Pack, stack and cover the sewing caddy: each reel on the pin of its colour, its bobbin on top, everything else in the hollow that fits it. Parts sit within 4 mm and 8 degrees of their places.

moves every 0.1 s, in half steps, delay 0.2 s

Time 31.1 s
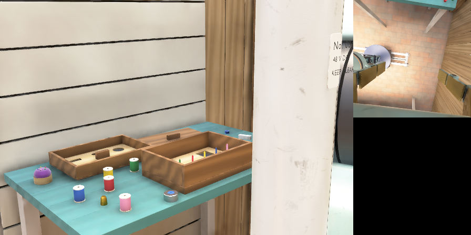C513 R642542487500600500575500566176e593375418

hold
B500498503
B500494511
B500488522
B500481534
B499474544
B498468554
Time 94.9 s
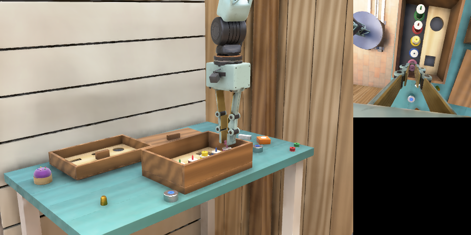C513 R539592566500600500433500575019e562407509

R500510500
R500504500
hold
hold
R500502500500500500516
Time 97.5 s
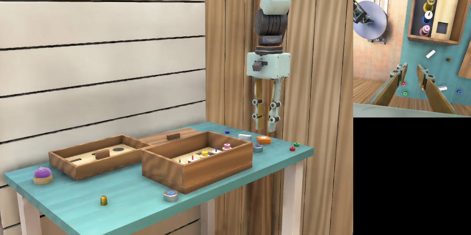C513 R577587587499600499433500575036e586407516

R590526550
R580530543
R561534534
R538532522
R520524511
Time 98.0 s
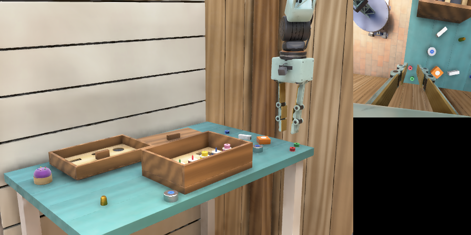C513 R601594600498600499433500575036e603417527

hold
hold
hold
hold
hold
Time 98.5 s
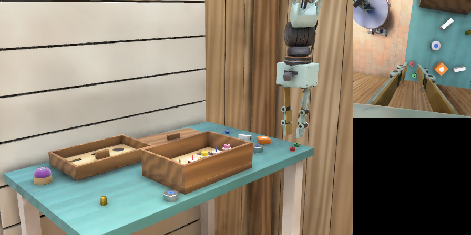C513 R603597601500600500433500575036e604419528

hold
hold
R498518500
R498538498
R498554498
R500552500
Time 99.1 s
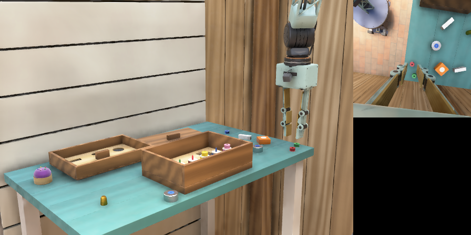C513 R603599601500600500433500575036e604420529

R500542500
R500534500
R500516500
hold
hold
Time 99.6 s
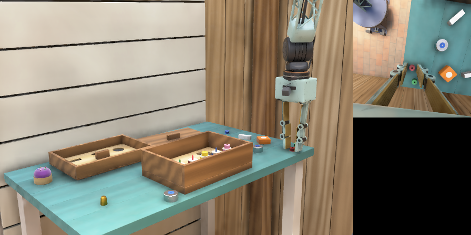C513 R603611601500600500433500575036e603428535

hold
R500500500500500500480
hold
hold
hold
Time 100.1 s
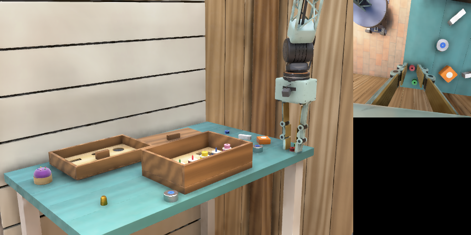C513 R603611601500600500433500575032e603428535

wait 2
R498496498
R488476492
R475454484
R450440468
R427440453
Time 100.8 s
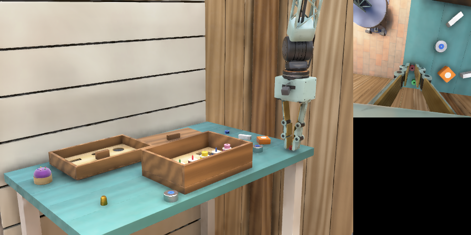C513 R600606599500600501434499575020e602424532

R411450444
R407458439
R407466439
R404468437
R402472437
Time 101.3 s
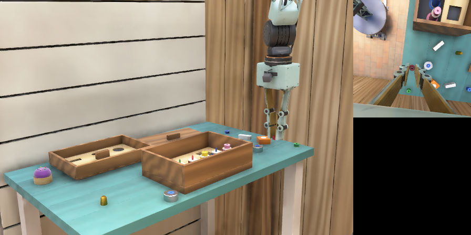C513 R579594585501600502433499575020e587410519

R402476435
R402480437
R400482436
R400486436
R400488436
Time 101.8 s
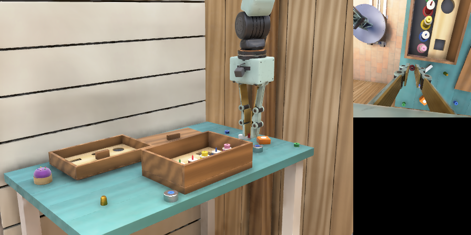C513 R557588570501600502433499575020e575404510

R400490436
R400492436
R400496436
R400500436
R407508441
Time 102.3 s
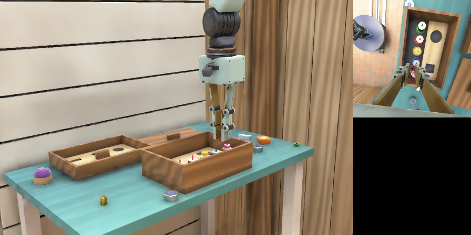C513 R529585552501600501434500575020e555399497

R418512447
R441520461
R463524476
R484518490
hold
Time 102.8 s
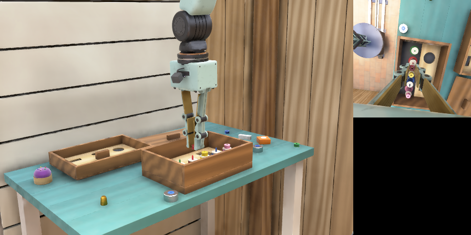C513 R511588540501600501433500575020e542401492

hold
hold
hold
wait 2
R500506500
R500514500
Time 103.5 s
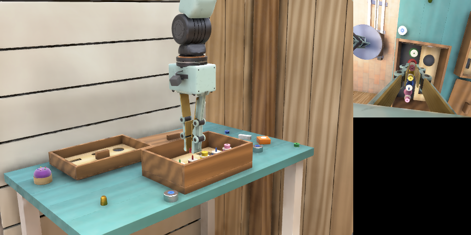C513 R510589540500600500433500575020e542401493

R500518500
R500518500
R500516500
R498516500
R500514500
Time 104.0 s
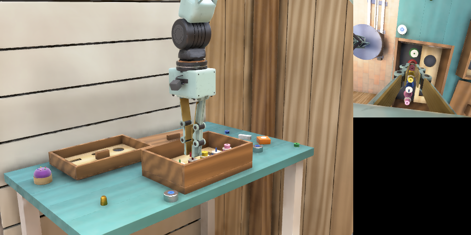C513 R510593540500600500433500575020e541404495

R500510500
R500506500
hold
hold
R500502500500500500511
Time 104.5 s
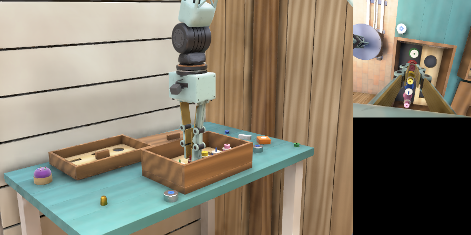C513 R510595540500600500433500575020e540405496

hold
hold
hold
R500488500
R500466500
R512454508
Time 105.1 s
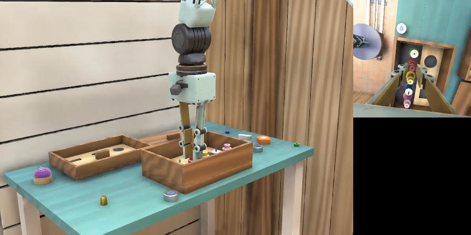C513 R510596540500600500433500575031e540405496

R530456523
R554470542
R576480554
R588488562
R594492567
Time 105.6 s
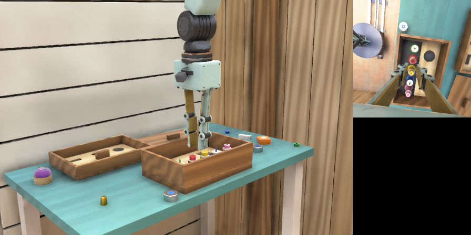C513 R516587544500600500433499575031e547400494

R594494567
R592498568
R592502566
R592504568
R594506567
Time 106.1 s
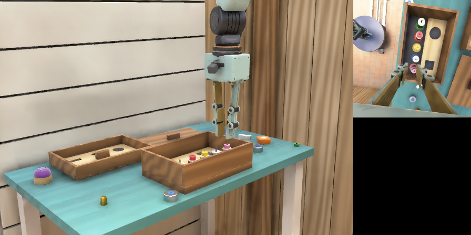C513 R541584563499600499433500575031e567401504

R592506568
R592506568
R592508568
R594512565
R592512568
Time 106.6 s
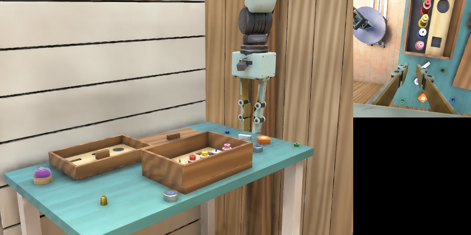C513 R565585580499600499433500575031e582406514

R592512568
R592516568
R592518568
R590522566
R586524563
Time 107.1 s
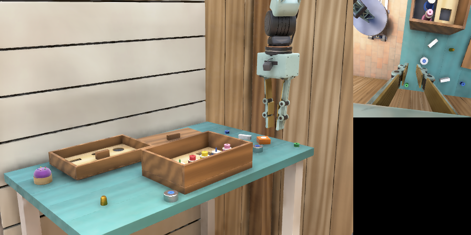C513 R587588596499600499433500575031e594412522

R578528556
R561530547
R539530530
R521522517
R507512507
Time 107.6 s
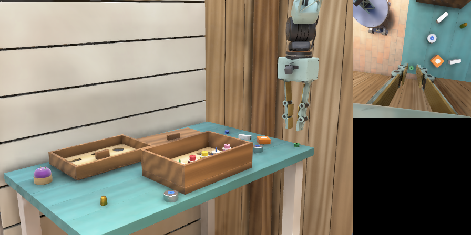C513 R607594611498600498433500575031e607423531

hold
R498500498
hold
hold
hold
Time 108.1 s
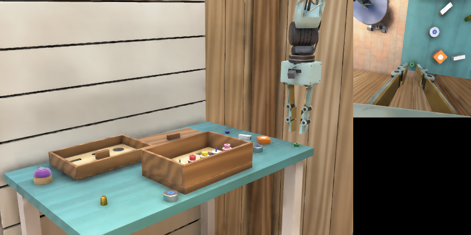C513 R610597613500600500433500575031e608426533

hold
R500518500500500500504
R500536500
R500554500
R500554500
R500544500
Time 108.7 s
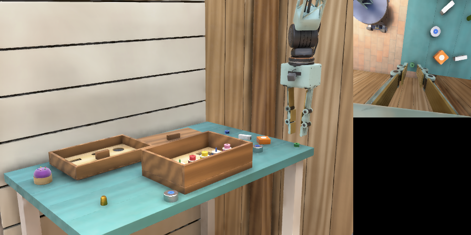C513 R610602613500600500433500575035e608430536

R500532500
R500516498
hold
hold
hold
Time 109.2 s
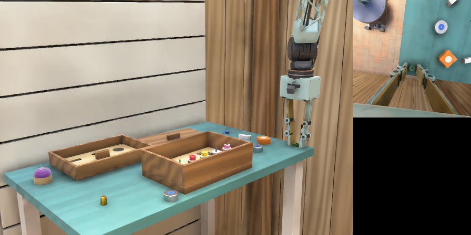C513 R610611613500600500433500575035e608434539

R500500500500500500481
R500500500
hold
hold
R498496500
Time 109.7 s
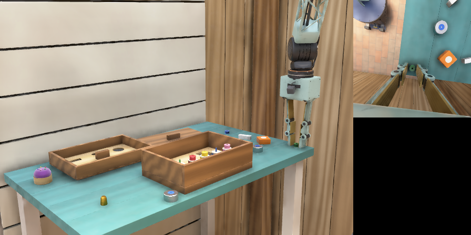C513 R610611613500600500433500575021e608434539

R488478492
R474456480
R449442462
R428446445
R412454436
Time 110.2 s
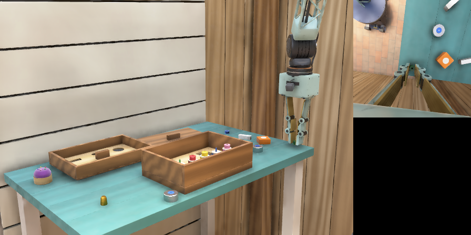C513 R606605610500600501434499575019e605427534

R408462432
R408468432
R407472430
R405476431
R405478431
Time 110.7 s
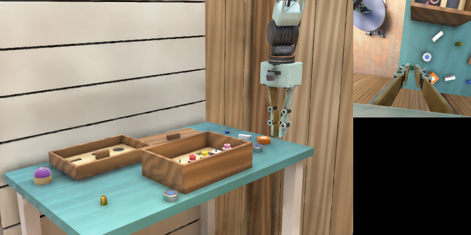C513 R586595595501600502434499575019e592415524

R405482429
R405482429
R405484429
R405486431
R405488429
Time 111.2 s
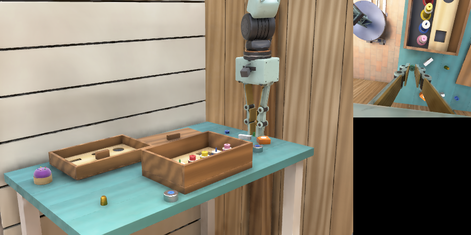C513 R560589576501600502433499575019e574404511

R403490429
R403490429
R403492429
R405496429
R403496429
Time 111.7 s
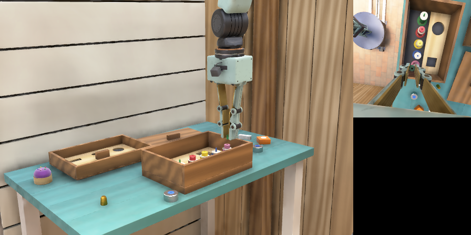C513 R535586557501600502434500575019e558399499

R403500429
R405504431
R412510436
R421514442
R440520459
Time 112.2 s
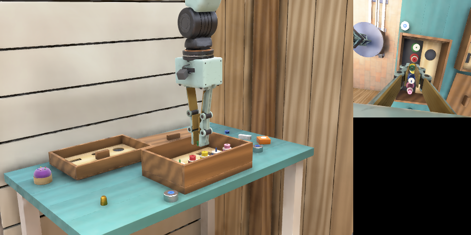C513 R513585541501600501434500575019e545398490

R463522474
R484516489
R495508497
hold
hold
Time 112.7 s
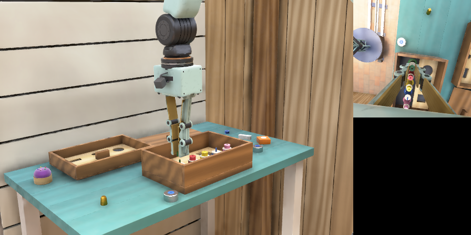C513 R500589531501600501433500575019e535401487

hold
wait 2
R500506500
R500512500
R498518500
R500518500
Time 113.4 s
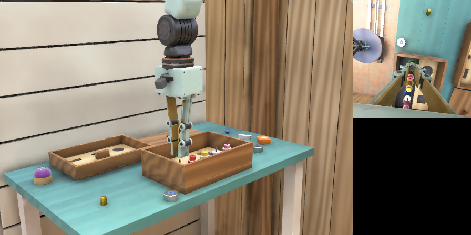C513 R500590531500600500433500575019e535402488

R500518502
R500516502
R500514500
R500510498
hold
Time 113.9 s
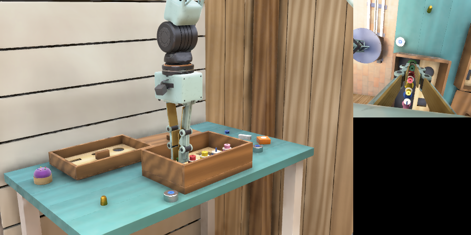C513 R500595531500600500433500575019e533405490

R500502500
hold
hold
R500502500500500500512
hold
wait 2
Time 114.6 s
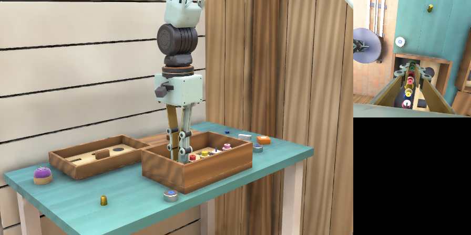C513 R500595531500600500433500575022e533405490

hold
hold
R500488500
R500466500
R506452513
R515456538
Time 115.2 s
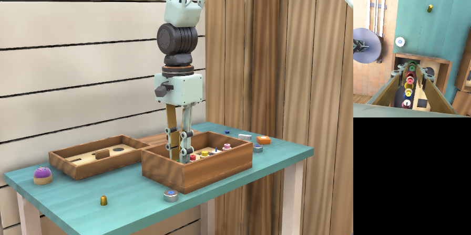C513 R500594531500600500433500575031e533404490

R526472569
R536482591
R542488604
R543492610
R543496610
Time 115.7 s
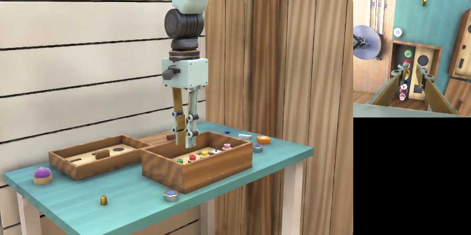C513 R507585549500600499433500575031e543402495

R543498610
R543502608
R543502608
R543504608
R543504610
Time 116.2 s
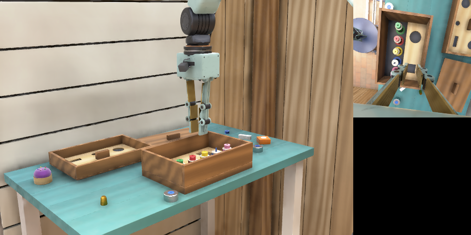C513 R518584577500600498433501574031e552411509

R543508610
R543508610
R543510610
R541510609
R543510608
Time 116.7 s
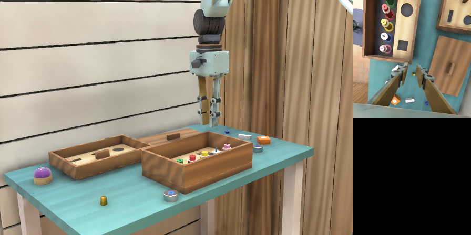C513 R528586603500600498433501575031e558420521

R543512608
R543514610
R541518611
R541520609
R541520609
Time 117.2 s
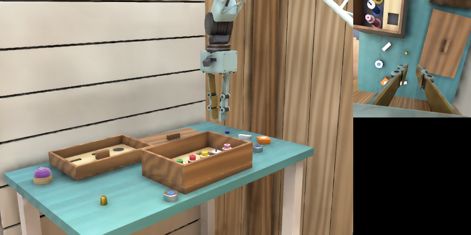C513 R540589633500600498433502575031e567442538

R538524605
R534528596
R529532574
R517532552
R507524529
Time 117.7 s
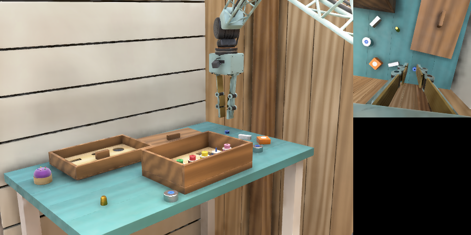C513 R550594658500600497433502575031e573468552

R502514512
hold
hold
hold
hold
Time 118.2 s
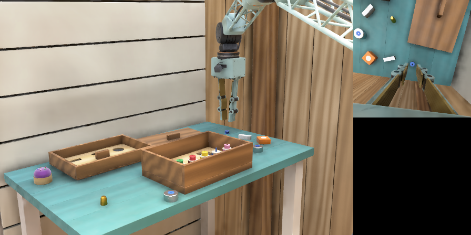C513 R551598662500600499433500575031e573472553

hold
hold
R498518498500500500504
R498536498
R498554498
R498554500
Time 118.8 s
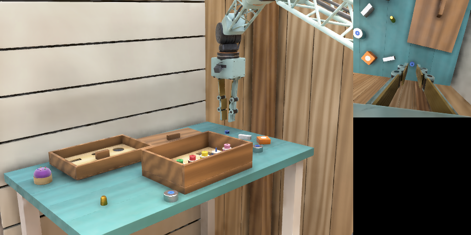C513 R550599661500600500433500575035e573474554

R500546500
R500532500502500500500
R500516500
hold
R500500500
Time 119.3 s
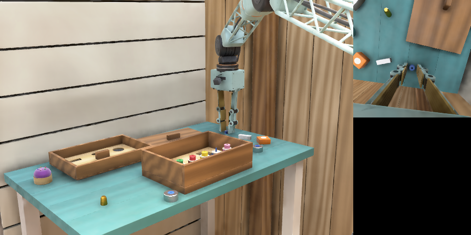C513 R550611661500600500433500575035e572479555

hold
R500500500500500500481
hold
hold
hold
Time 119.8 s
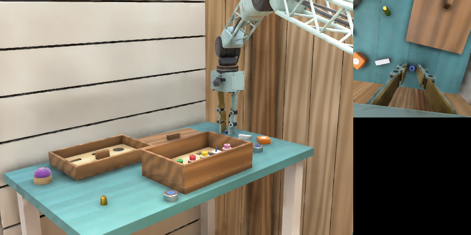C513 R550611661500600500433500575035e572479555

hold
hold
R499496496500500500496
R497482482
R494464463
R487452435
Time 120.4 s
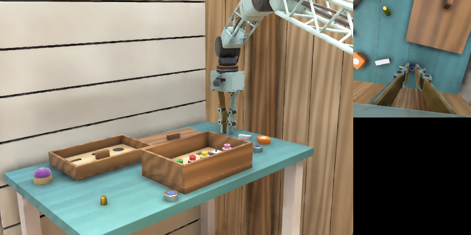C513 R550611661500600500433500575020e572477554

R481452412
R477458398
R478462394
R478466394
R478468394
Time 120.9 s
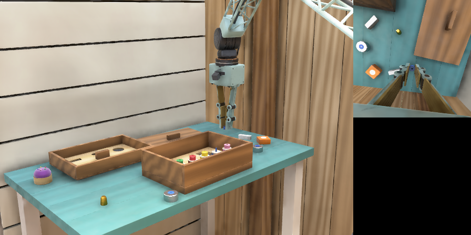C513 R547601644500600503433497575020e570452545

R478470394
R478474392
R478476392
R476478393
R478480392
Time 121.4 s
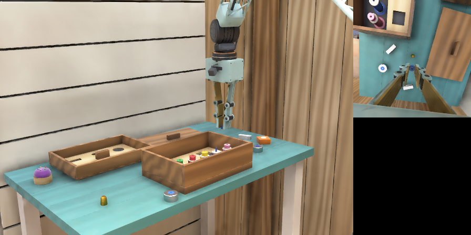C513 R541592613500600503433498575020e565425527

R477480390
R478482392
R478486392
R476490393
R476494393
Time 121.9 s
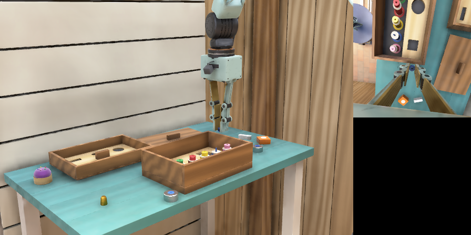C513 R536588588500600503433498575020e562412515

R479500400
R481508414
R486516440
R490520465
R496516487
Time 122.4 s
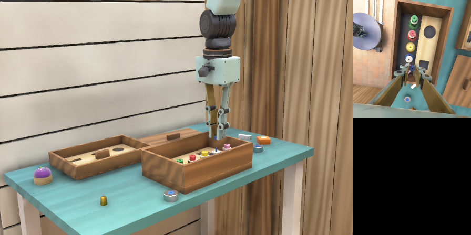C513 R530587560500600502433499575020e556402502

R499508496
hold
hold
hold
hold
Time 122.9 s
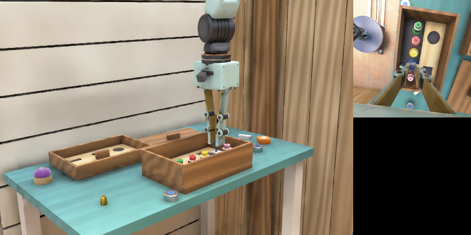C513 R529590557500600500433500575020e555403503

hold
R500504500
R498510500
R498516500
R500520500
R500520500
R500516502
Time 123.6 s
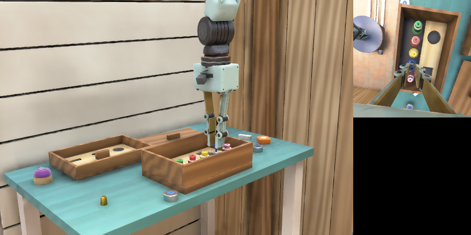C513 R529593557500600500433500575020e554405504

R500512502
R500508500
R500506500
hold
hold
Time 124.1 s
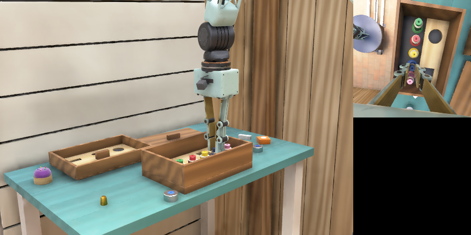C513 R529595557500600500433500575020e554407506

R500502500500500500540
R500502500500500500540
R500502500500500500540
R500502500500500500540
R500500500500500500533
hold
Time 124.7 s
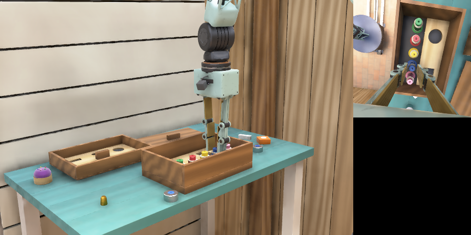C513 R529596557500600500433500575050e554407506

hold
hold
R500490498500502500500
R500474498500504500500
R492464499500510500500
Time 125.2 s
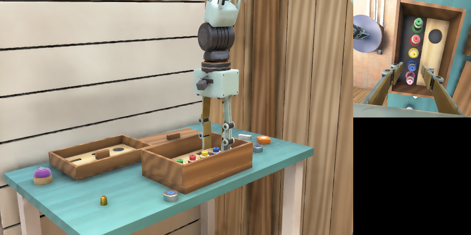C513 R529596557500600500433500575069e554407506

R480468499500522500500
R455478495500532500500
R427480490500536500500
R405482488500534500500
R394488485498532500500
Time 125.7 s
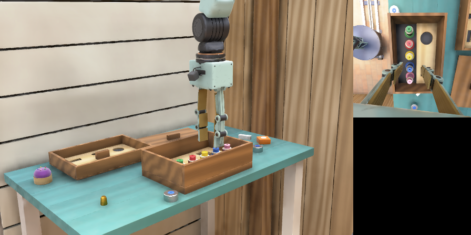C513 R521588556500600501451499587069e551403500

R388492486498530500500
R386496487500528502500
R386498487500526502500
R386498487500524502500
R384500485501524504500
